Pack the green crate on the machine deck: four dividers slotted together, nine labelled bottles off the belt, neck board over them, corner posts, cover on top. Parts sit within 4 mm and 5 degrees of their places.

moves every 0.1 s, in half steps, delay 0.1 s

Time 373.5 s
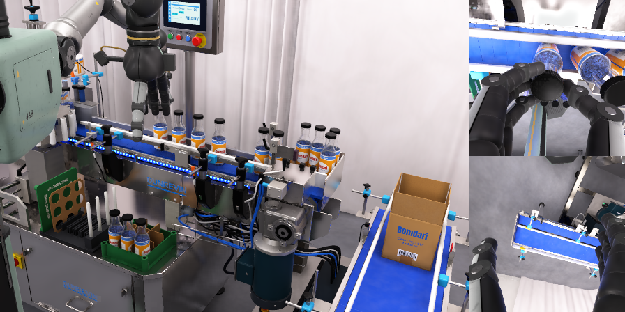C524 R457579462501600501506499600126t500425645i523574647m500574647r477574647e401510412 L425656712500600504589502455035t500527644i523489646m500475646r477487646e382545655

L497460497
L497432497
L495414491t500481494i500510496m500511497r500511496e491458484
L489424468t500479493i500511496m500512497r500512496e477452480
L480446441t500477491i500512495m500514496r500513495e465450478
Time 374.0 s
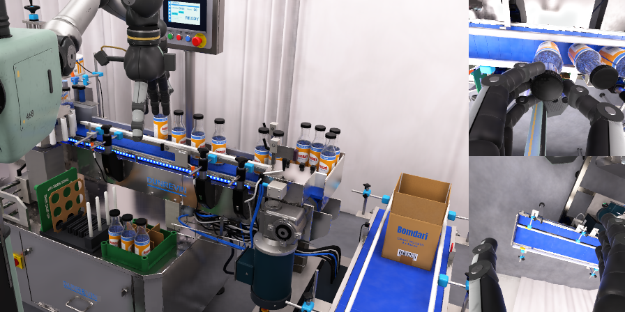C524 R457579462501600501506499600126t500425645i523574647m500574647r477574647e401510412 L425643712500600504589502455035t500527644i523489646m500475646r477487646e380537652

L473470418499500503500
L469490407
L469508401501500502500
L471520400
L472532404499500503500
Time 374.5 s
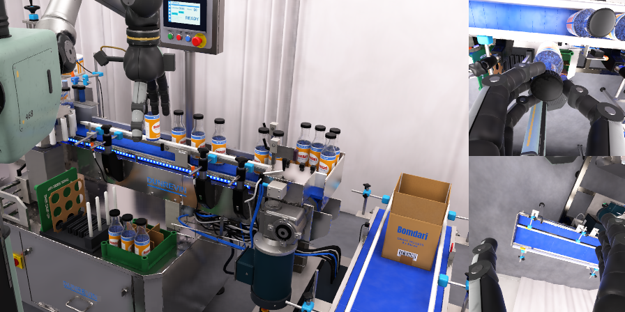C524 R457579462501600501506499600126t500425645i523574647m500574647r477574647e401510412 L419637690499600505589503455034t500527644i523489646m500475646r477487647e367525646

L474546410
L472560423
L472572434
L471580451
L470590461
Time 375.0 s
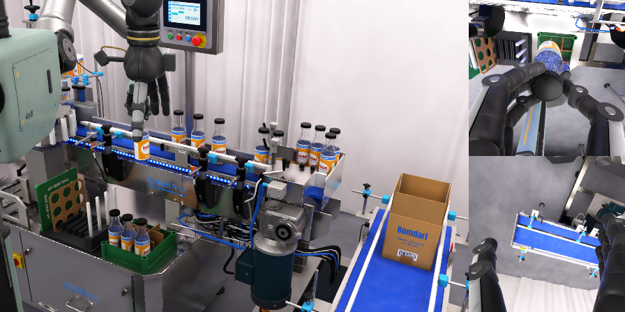C524 R457579462501600501506499600126t500425645i523574647m500574647r477574647e401510412 L412652668498600504589504456034t500526644i523489646m500475646r477487647e362527646

L469592470
L470592472
L470592472
L470594472
L470592474
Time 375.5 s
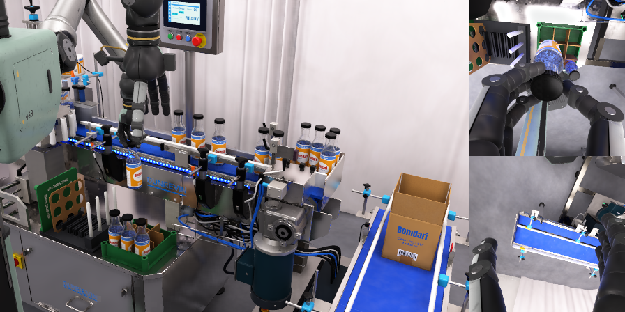C524 R457579462501600501506499600126t500425645i523574647m500574647r477574647e401510412 L404678659498600503590504456034t500526644i523489646m500475646r477487647e367541654

L471592476
L475590483
L480586490498500501500
L488576502492500503500
L495566510489500506500
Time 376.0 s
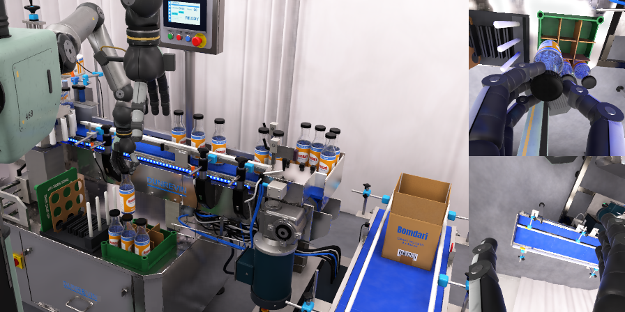C524 R457579462501600501506499600126t500425645i523574647m500574647r477574647e401510412 L398704654497600503590504456034t500526644i523489646m500475646r477487647e373561660

L496546512491500505500
L496528508494500502500
L499510503
L499500498
hold
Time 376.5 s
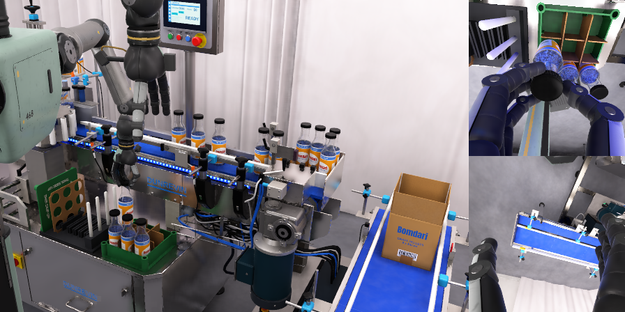C524 R457579462501600501506499600126t500425645i523574647m500574647r477574647e401510412 L397717657494600496589503455034t500526644i523489646m500475646r477487647e376573661

hold
L497496499
L498498501
L500502500496500501500t500478492i500511496m500515495r500514494
L500508500492500503500
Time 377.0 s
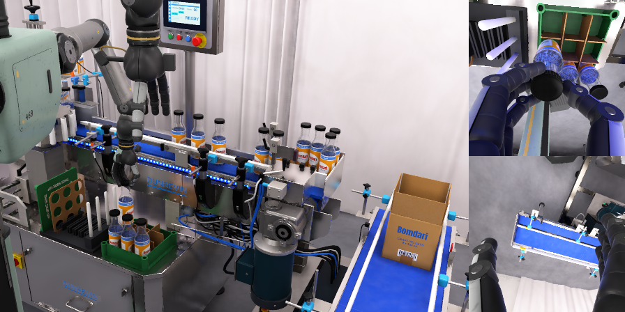C524 R457579462501600501506499600126t500425645i523574647m500574647r477574647e401510412 L397717657494600496590503456034t500526644i523489646m500475646r477487647e376573661

L500512500
L500514500
L501510502
L501508502
L498506501
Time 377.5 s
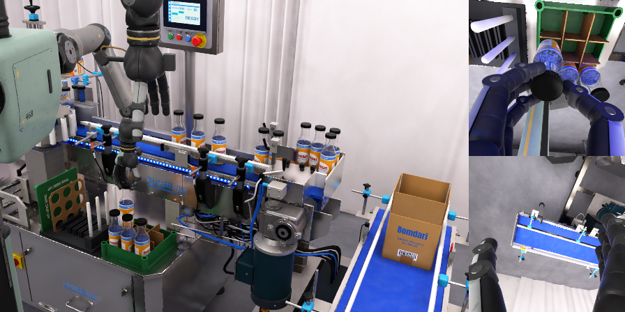C524 R457579462501600501506499600126t500425645i523574647m500574647r477574647e401510412 L397720657493599492589503455034t500527644i523489646m500475646r477488647e377577661

L497506497502500499500
L497502497
hold
hold
hold
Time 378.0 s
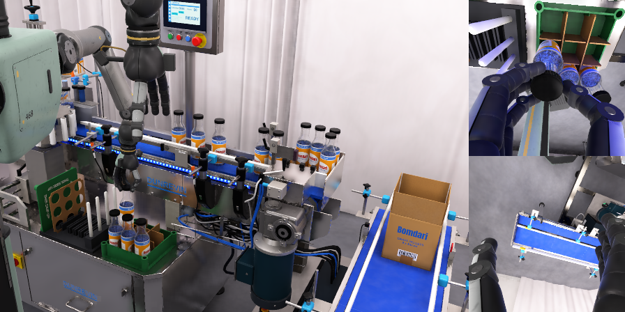C524 R457579462501600501506499600126t500425645i523574647m500574647r477574647e401510412 L397722658493600493589503455034t500527644i523489646m500475646r477488647e378578661

hold
hold
hold
hold
L497504491504500499500
L494510483506500498500
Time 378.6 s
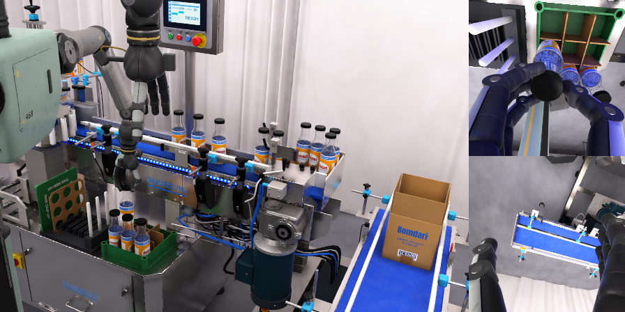C524 R457579462501600501506499600126t500425645i523574647m500574647r477574647e401510412 L397722658493600493589503455034t500527644i523489646m500475646r477488647e378578661

L493514479507500496500
L494518481509500495500
L494524483507500496500
L494530489505500496500
L494542496
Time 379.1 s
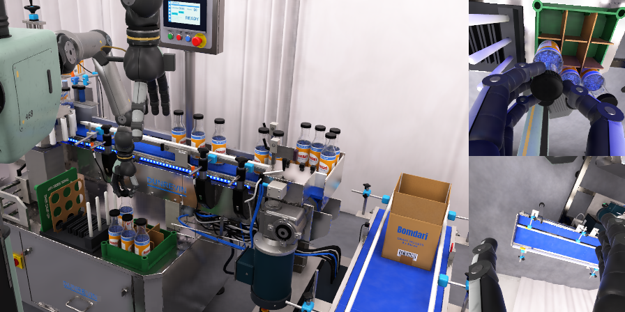C524 R457579462501600501506499600126t500425645i523574647m500574647r477574647e401510412 L396728653496600499590503456034t500527644i523489646m500475646r477488647e378583660

L496550499
L497542499
L497526499
L497510499
hold
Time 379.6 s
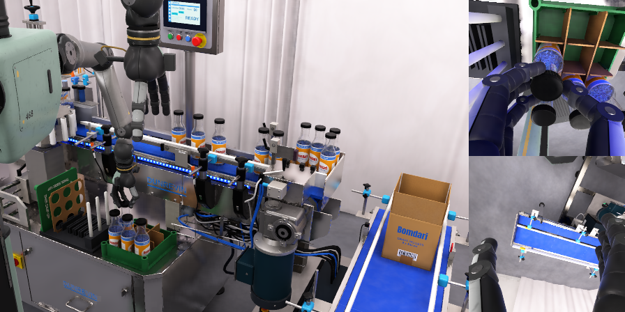C524 R457579462501600501506499600126t500425645i523574647m500574647r477574647e401510412 L396739653497600500590503456034t500527644i523489646m500475646r477488647e379593659

hold
hold
hold
hold
L499498498
L500498500
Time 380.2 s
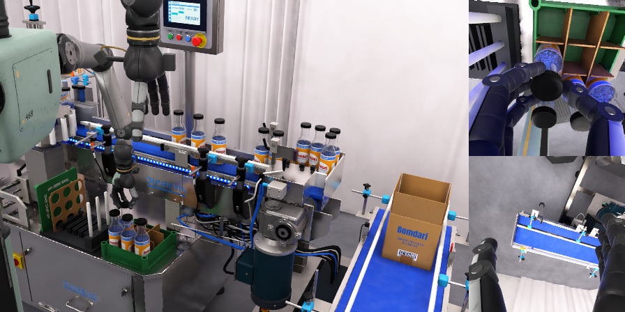C524 R457579462501600501506499600126t500425645i523574647m500574647r477574647e401510412 L396740653497600501590503456034t500527644i523489646m500475646r477488647e379594659

hold
L499496498
hold
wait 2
L498496501502500499500
L498498501
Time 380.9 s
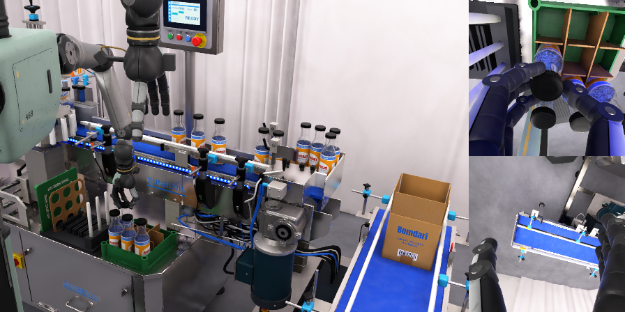C524 R457579462501600501506499600126t500425645i523574647m500574647r477574647e401510412 L396740653497600501590503456034t500527644i523489646m500475646r477488647e379594658

L497502499502500499500
L497504499
hold
L497498499
hold
hold
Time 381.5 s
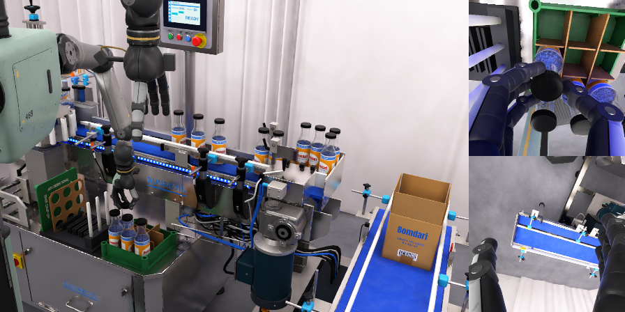C524 R457579462501600501506499600126t500425645i523574647m500574647r477574647e401510412 L396741654497600502590503456034t500527644i523489646m500475646r477488646e379595658

hold
Lt500484495i500508497m500512496r500511495
Lt500494499i500503499m500504499r500504499
Lt500501500i500499500m500499500r500499500
hold
L497500499i500499500m500499500r500499500
Lt500500499i500499500m500499500r500499500
Lt500502500i500497500m500497500r500497500
Lt500507500i500491500m500493500r500491500
Lt500511500i500482499m500490500r500486499
L499498498i500481499m500491500r500480499
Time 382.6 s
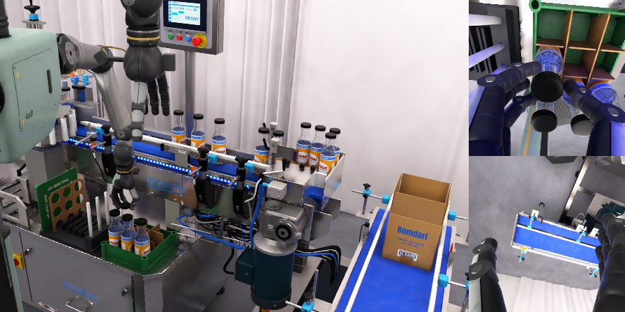C524 R457579462501600501506499600126t500425645i523574647m500574647r477574647e401510412 L396741654497600502590503456046t500532644i523482647m500469646r477481647e379595658

Lt500506500i500486500m500495500r500486500
Lt500502500m500499500r500493500
L497494499t500499500m500502500
L497480499
L499458498t500497500m500502500
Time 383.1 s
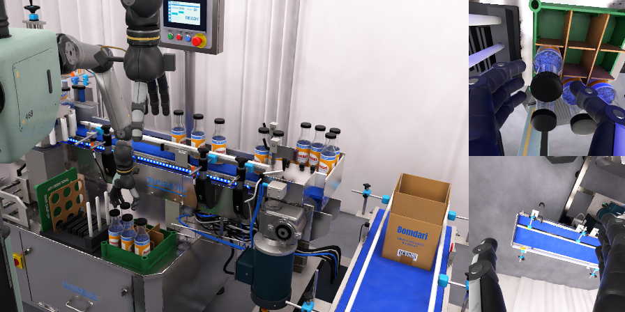C524 R457579462501600501506499600126t500425645i523574647m500574647r477574647e401510412 L396740654497600502590503456058t500539644i523466647m500464647r477466646e379595658

L502428499
L504406501502500499500m500501500
L508394504503500497500
L511390503503500497500
L512392504503500497500e472408497
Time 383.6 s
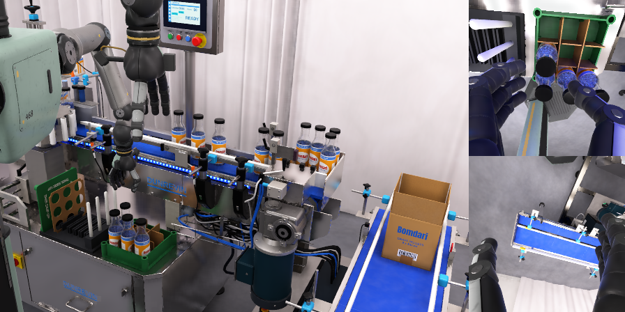C524 R457579462501600501506499600126t500425645i523574647m500574647r477574647e401510412 L398717654499600504590503456054t500537644i523466647m500465647r477466646e377576661

L515392506e468410492
L518394509501500497500
L521392514
L525396517502500499500
L530396522
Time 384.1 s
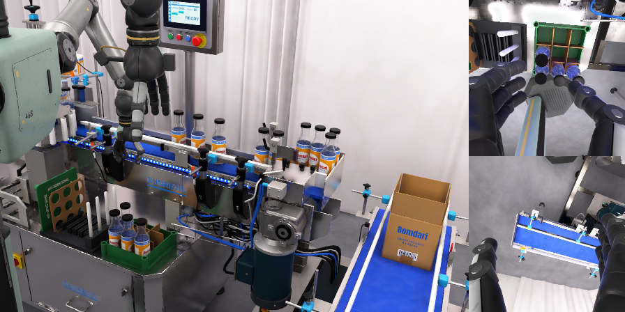C524 R457579462501600501506499600126t500425645i523574647m500574647r477574647e401510412 L403688657501600506590502456054t500536644i523466647m500465647r477466646e369550658

L533398525
L535400529
L538404532
L542408537498500501500
L549416545
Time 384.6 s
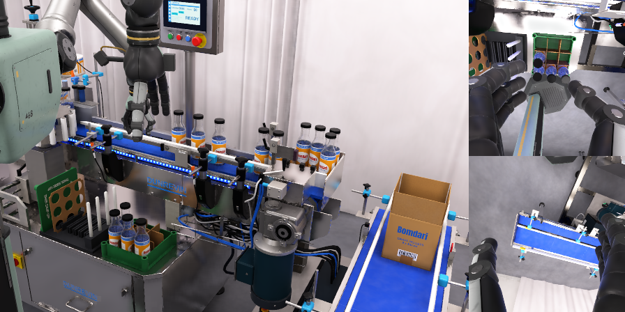C524 R457579462501600501506499600126t500425645i523574647m500574647r477574647e401510412 L413661665501600507590502456054t500536644i523466647m500465647r477466646e364533651

L556426553498500501500
L561444564498500501500
L566464571
L570482578498500501500
L568496579
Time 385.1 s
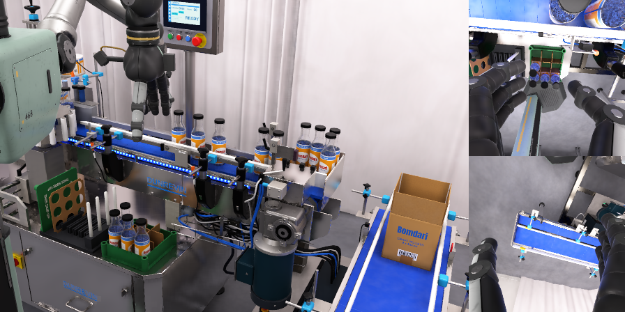C524 R457579462501600501506499600126t500425645i523574647m500574647r477574647e401510412 L430646683500600505589502455054t500536644i523466647m500465647r477466646e370532650

L562502572
L553502565
L537500547
L521498527
L509498509
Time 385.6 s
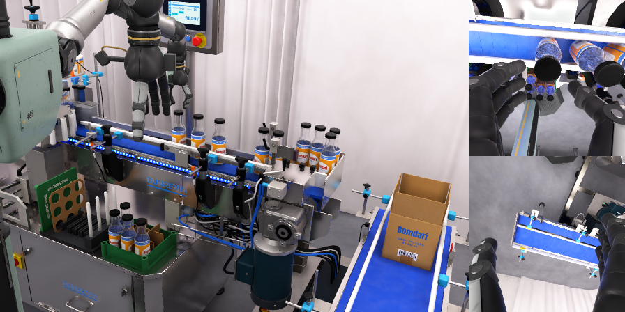C524 R458579462501600501506499600126t500425645i523574647m500574647r477574647e401510412 L445647700500600504589502455054t500536644i523466647m500465647r477466646e389542653

L500498500500500500500
hold
hold
L496508499
L495520497
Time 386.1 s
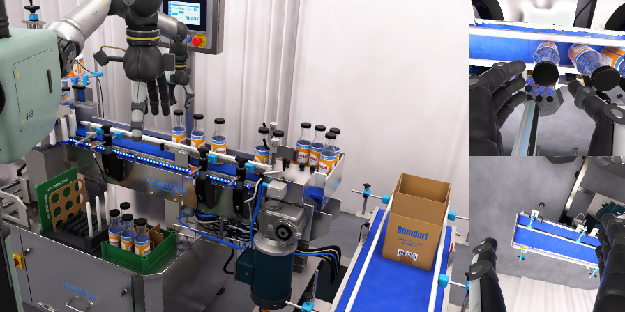C524 R457579462501600501506499600126t500425645i523574647m500574647r477574647e401510412 L446647701500600504589502455054t500536644i523466647m500465647r477466646e392543653

L495526497
L497528497
L497524497
L497516497
L497506497
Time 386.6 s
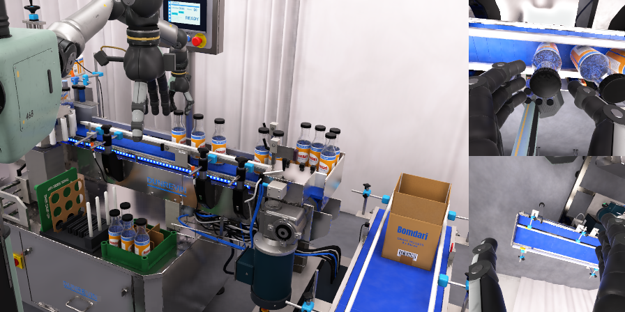C524 R457579462501600501506499600126t500425645i523574647m500574647r477574647e401510412 L446655701499600504589502455054t500536644i523466647m500465647r477466646e392547654

hold
hold
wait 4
L495496497
hold
hold
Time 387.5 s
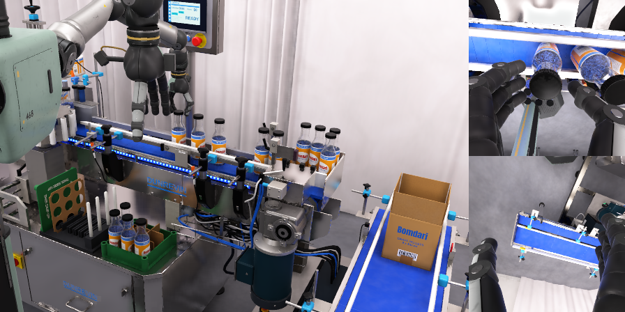C524 R457579462501600501506499600126t500425645i523574647m500574647r477574647e401510412 L446655701500600504589502455054t500536644i523466647m500465647r477466646e392548654

L497498497
Lt500499500i500502500m500502500r500501500
Lt500496500i500505500m500505500r500505500
hold
Lt500496500i500505500m500505500r500505500
Lt500496500i500505500m500505500r500505500
Lt500496500i500505500m500505500r500505500
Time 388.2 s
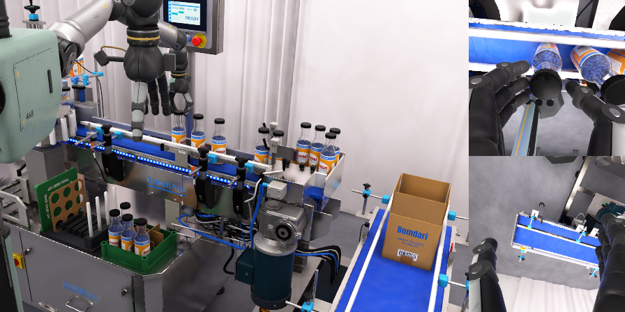C524 R457579462501600501506499600126t500425645i523574647m500574647r477574647e401510412 L446655701500600504589502455045t500533644i523471647m500470647r477471646e392548654

Lt500496500i500505500m500505500r500505500
Lt500496500i500505500m500505500r500505500
Lt500496500i500505500m500502500r500505500
Lt500501500i500505500m500500499r500505500
Li500505500r500504500
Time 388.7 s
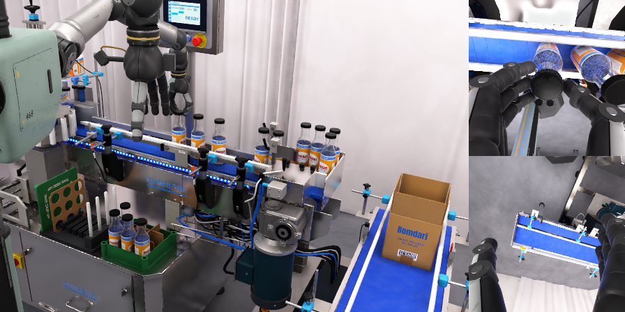C524 R457579462501600501506499600126t500425645i523574647m500574647r477574647e401510412 L446655701500600504589502455038t500529645i523478647m500474647r477478646e392548654

Li500505500m500501500r500504500
Li500505500m500500501r500504500
Li500505500r500504500
Li500505500r500505500
Li500505500m500500499r500505500
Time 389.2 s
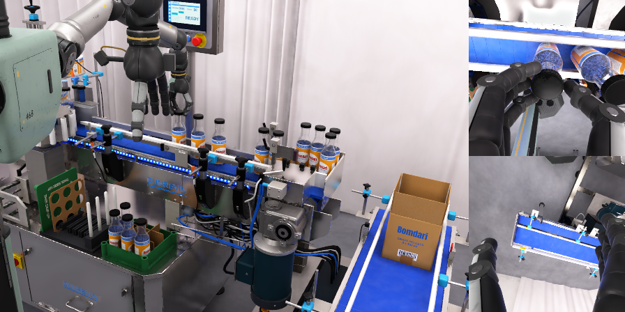C524 R457579462501600501506499600126t500425645i523574647m500574647r477574647e401510412 L446655701500600504589502455040t500531645i523485647m500473647r477484646e392548654

Li500505500r500505500
Li500501499r500505500
Li500501499r500500499
Lt500490498i500505498m500505499r500503498
Lt500481495i500509497m500510498r500507497
Li500509497r500508497
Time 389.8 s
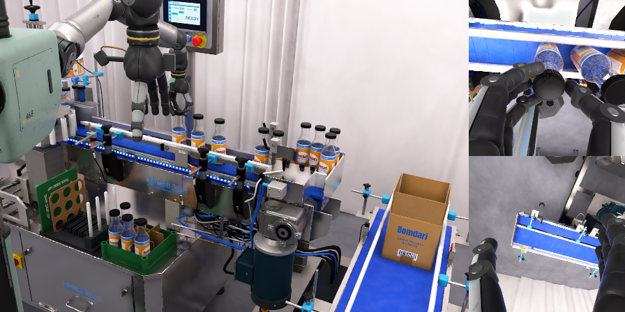C524 R457579462501600501506499600126t500425645i523574647m500574647r477574647e401510412 L446655701500600504589502455039t500531645i523488646m500474646r477488646e392548654

Li500510496m500509498r500510496
Lt500484495i500511496
Lt500483495m500510498
hold
Lt500482494
Lt500481494m500510497r500510496
L497492497i500511496
L497476497
L497454497t500480493m500511497r500511496
